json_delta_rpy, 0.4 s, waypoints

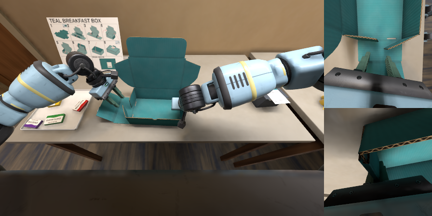R 512 -98 37, 46 -3 -89, 5 100 -1, 9. L 531 210 70, -2 -33 -94, -96 27 -8, 44. Base. Head 0 55. Camera 199 0 481, 57 0 -82, 0 -100 0

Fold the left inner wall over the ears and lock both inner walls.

{"right": {"position": {"x": 0.3, "y": -0.1, "z": -1.6}, "rotation": {"roll": -0.1, "pitch": 0.4, "yaw": 0.1}, "grip": 0.00}, "left": {"position": {"x": -0.3, "y": -19.0, "z": -16.3}, "rotation": {"roll": -4.4, "pitch": 6.0, "yaw": 11.3}}}
